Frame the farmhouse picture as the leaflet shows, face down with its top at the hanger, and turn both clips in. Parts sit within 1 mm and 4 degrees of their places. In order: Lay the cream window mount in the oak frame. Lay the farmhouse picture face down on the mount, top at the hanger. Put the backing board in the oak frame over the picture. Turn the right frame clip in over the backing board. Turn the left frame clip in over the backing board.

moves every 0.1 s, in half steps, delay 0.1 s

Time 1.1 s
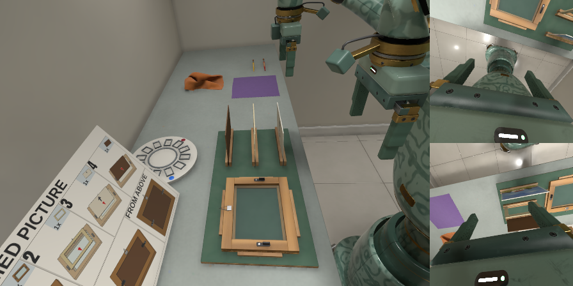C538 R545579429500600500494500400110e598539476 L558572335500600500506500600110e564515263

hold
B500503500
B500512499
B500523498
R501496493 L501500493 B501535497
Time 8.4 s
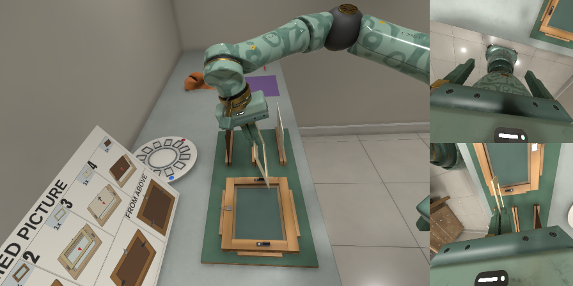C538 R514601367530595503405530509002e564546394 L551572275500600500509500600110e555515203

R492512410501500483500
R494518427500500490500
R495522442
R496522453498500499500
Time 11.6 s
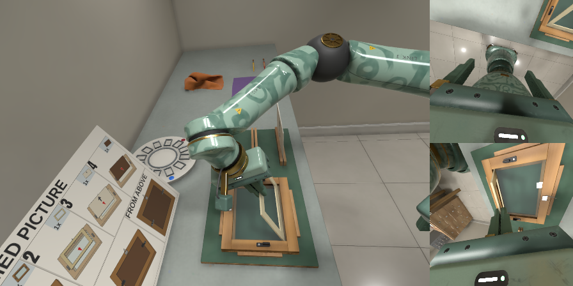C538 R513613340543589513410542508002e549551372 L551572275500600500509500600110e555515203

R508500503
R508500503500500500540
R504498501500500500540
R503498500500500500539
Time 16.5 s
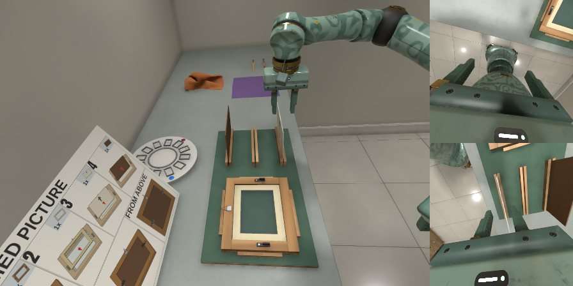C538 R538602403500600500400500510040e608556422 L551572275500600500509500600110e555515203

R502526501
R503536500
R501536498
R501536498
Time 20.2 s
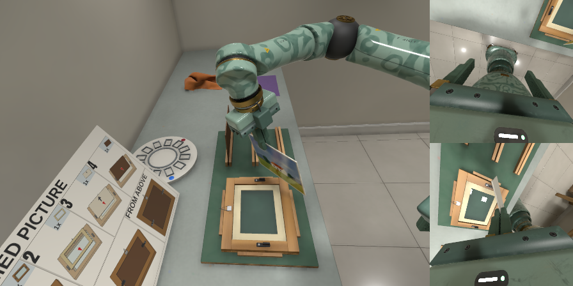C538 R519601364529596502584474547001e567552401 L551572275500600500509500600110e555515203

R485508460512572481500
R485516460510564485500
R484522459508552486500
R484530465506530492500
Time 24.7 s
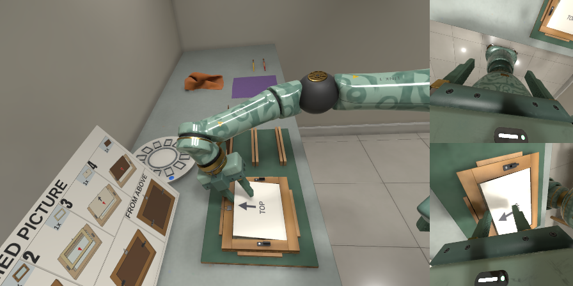C538 R502631353542591495590458491046e549572374 L551572275500600500509500600110e555515203

R497448500
R500440500
R500446500
R500468500
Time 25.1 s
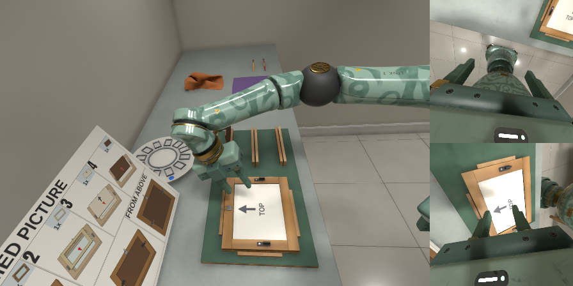C538 R501621353542591495590458491046e548567373 L551572275500600500509500600110e555515203

hold
R501498498
hold
R502494501
R500480516502500504500
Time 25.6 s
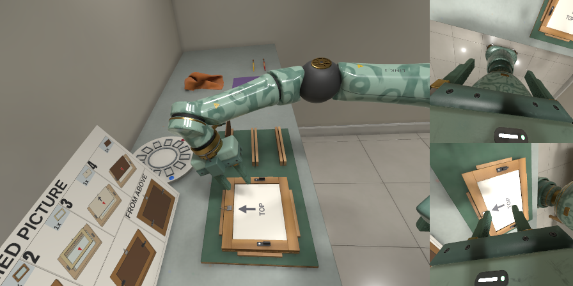C538 R501619353542591495590458491046e548564373 L551572275500600500509500600110e555515203

R498462534501500508500
R498442554500500513500
R498430570500500516500
R496434586502500517500
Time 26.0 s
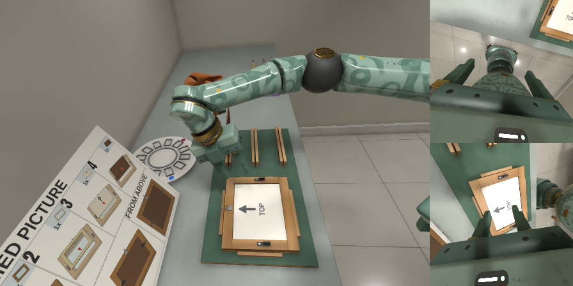C538 R500612359537593496592463491046e551559379 L551572275500600500509500600110e555515203

R496450596504500518497
R495470606502500520500
R497488610502500520500
R497498610502500520500
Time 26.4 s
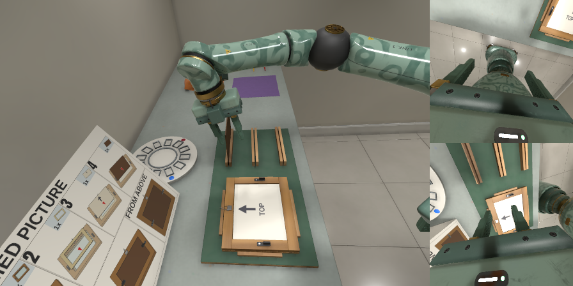C538 R499601379524597497597476490043e558553390 L551572275500600500509500600110e555515203

R495502610505500519500
R493502612505500519500
R495502606504500518497
R497502594502500517500
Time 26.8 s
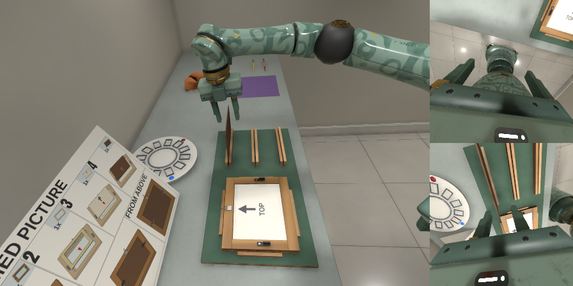C538 R498601403510600499599490490043e565554398 L551572275500600500509500600110e555515203

R497502574502500514500
R498500542
hold
R500498500502500501500
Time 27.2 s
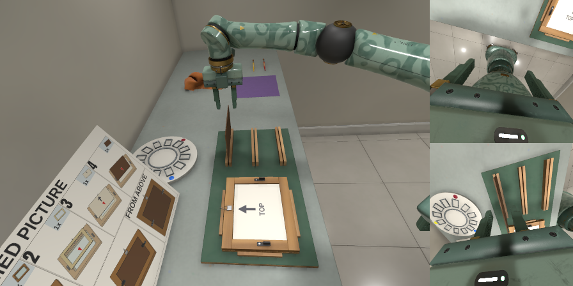C538 R497602419500600499599499490040e567555400 L551572275500600500509500600110e555515203

hold
hold
hold
hold
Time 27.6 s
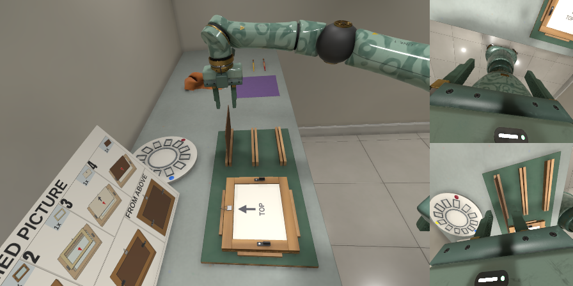C538 R497602419500600500599500490040e567555401 L551572275500600500509500600110e555515203

R501512498
R501528498
R501538498
R501538498
R501534498
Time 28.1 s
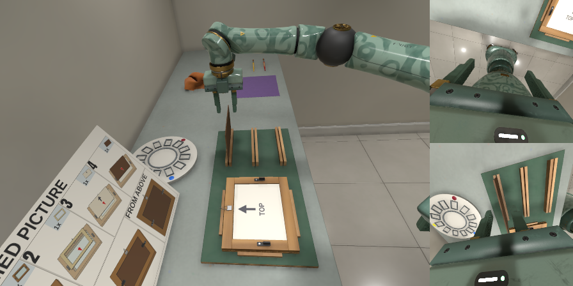C538 R497607419500600500599500490040e567558402 L551572275500600500509500600110e555515203

R502530497
R501518498
hold
hold
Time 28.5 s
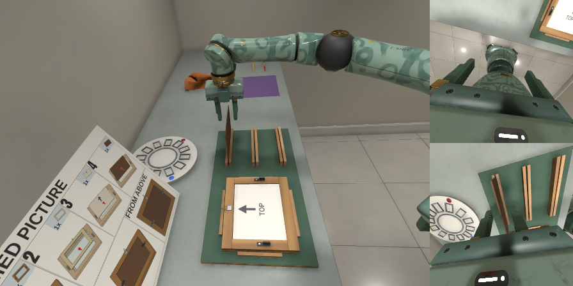C538 R497613418500600500599500490040e568561403 L551572275500600500509500600110e555515203

R501498498500498500461
hold
hold
hold
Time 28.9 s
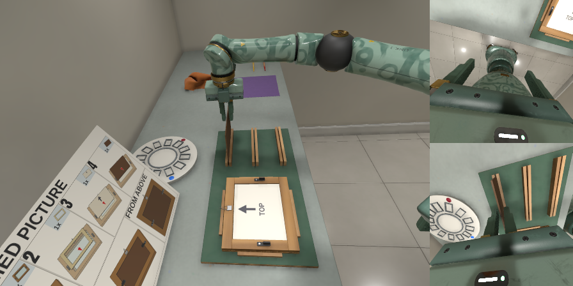C538 R497613418500600500600500491002e568561403 L551572275500600500509500600110e555515203

hold
hold
R502478501
R501456498
R503438490500502497500
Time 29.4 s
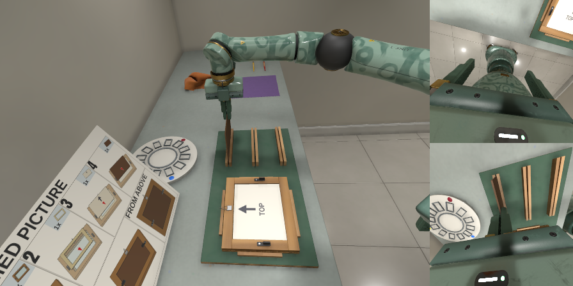C538 R497610418500600500600500491002e568560402 L551572275500600500509500600110e555515203

R507436475499502494500
R515458443499500489500
R522482410496500482500
R526498396495500478500
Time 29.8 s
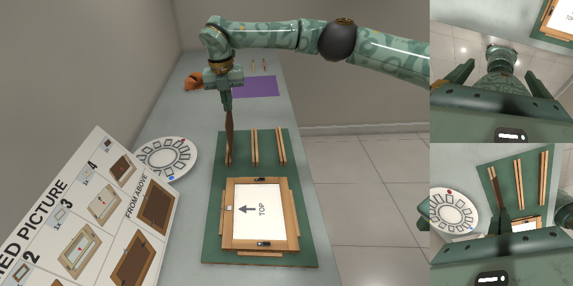C538 R499600410506600499599494490002e567554401 L551572275500600500509500600110e555515203

R527502391493500477500
R528506390494500475500
R527506389494502475500
R527506389494502475500
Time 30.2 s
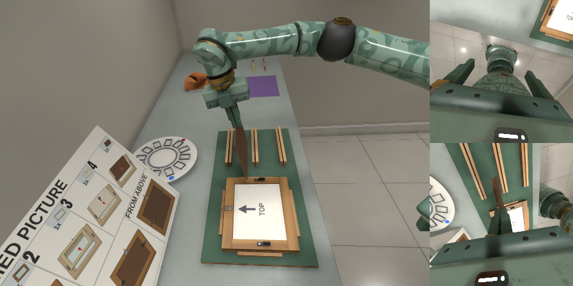C538 R505601388522597496597477490002e565552398 L551572275500600500509500600110e555515203

R527506389493500477500e472512468
R526508396493500479500
R523512406495500481500
R518518420497500488500
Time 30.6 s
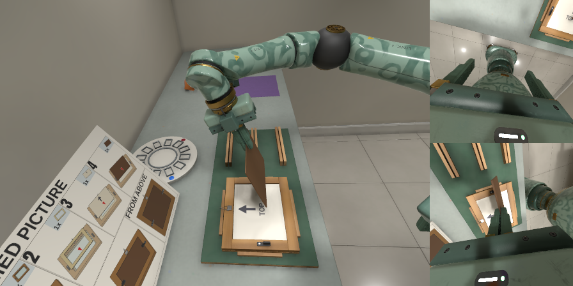C538 R510602365537592492592462491002e559554392 L551572275500600500509500600110e555515203

R514522437
R512522453498502499500
R510522462
R506514477
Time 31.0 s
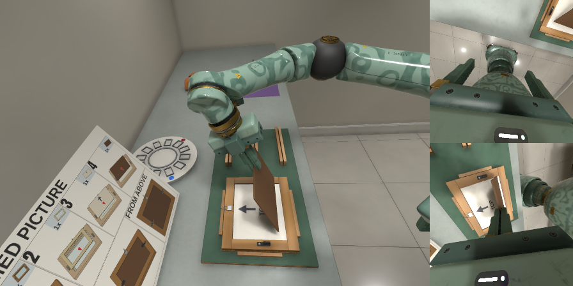C538 R513607353541591491590458491002e556558388 L551572275500600500509500600110e555515203

hold
hold
hold
hold
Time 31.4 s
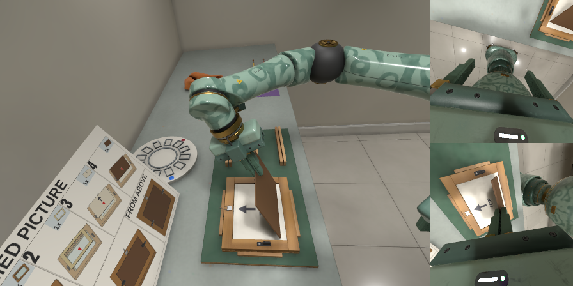C538 R513608351541591491590458491002e556560387 L551572275500600500509500600110e555515203

R502506504
R503514505497498500500
R508514506
R511508506
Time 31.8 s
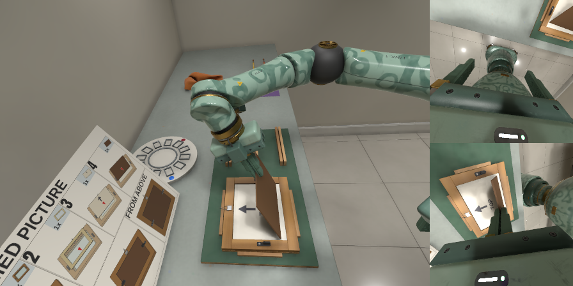C538 R513611352541591490590458492002e556561388 L551572275500600500509500600110e555515203

R509504507
R507502508
R502500504503500500500
R501500498506498499500
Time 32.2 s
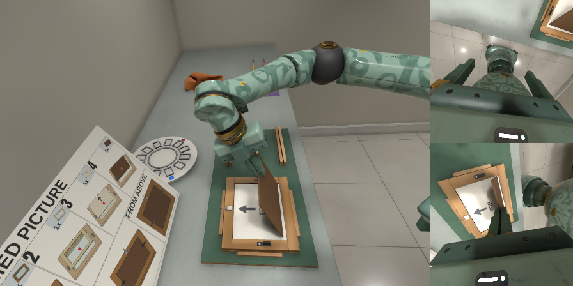C538 R515611353541591490590458492002e557562390 L551572275500600500509500600110e555515203

R502502497
R502502497506498499500
R502502497506498499500
R502500497506498499500
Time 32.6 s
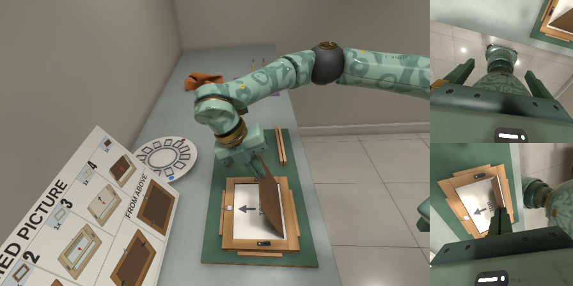C538 R515612352542591494590458492002e557562389 L551572275500600500509500600110e555515203

R504500498
R507498498503498500540
R506498499500500500540
R503498500500500500529
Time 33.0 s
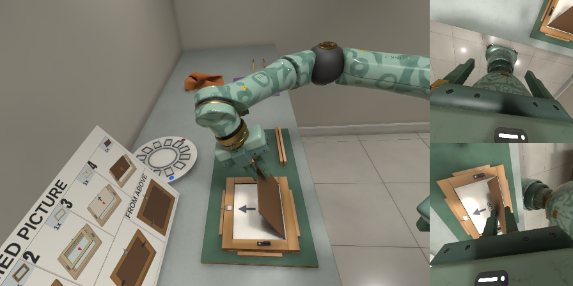C538 R516612352542591496590458492032e556562389 L551572275500600500509500600110e555515203

hold
R498500499
R489508501
R478518503
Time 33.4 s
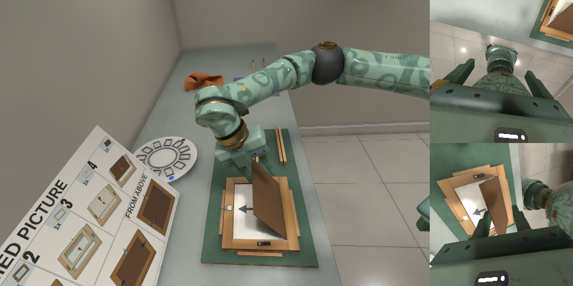C538 R515612352542591495590458492045e556562389 L551572275500600500509500600110e555515203

R470528502
R470534502
R475538503
R478540503
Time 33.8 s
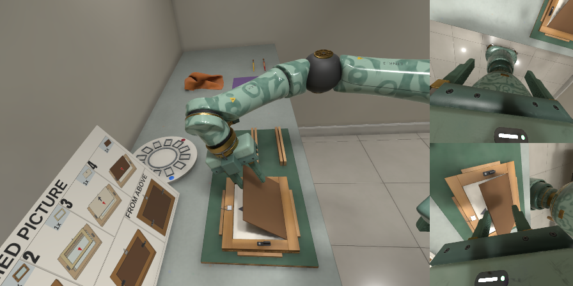C538 R509619352542591495590458492045e553564384 L551572275500600500509500600110e555515203

R480542502
R484540500
R489534501
R492526501
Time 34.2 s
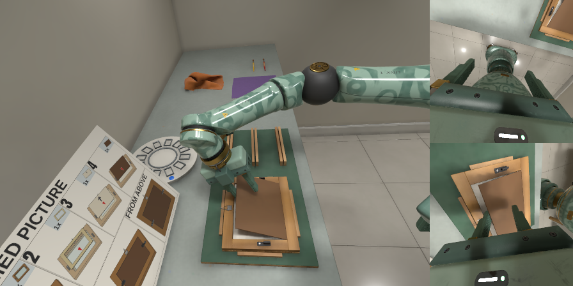C538 R505628353542591495590458492045e551569378 L551572275500600500509500600110e555515203

R492516501
R490506500
R489498501
R489492501
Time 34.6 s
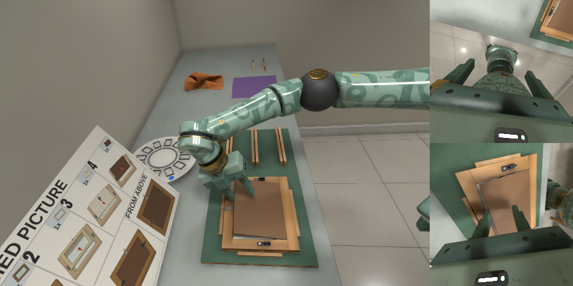C538 R503631353542591495590458492045e549571375 L551572275500600500509500600110e555515203

R492472501
R494448501
R498440499
R501446498
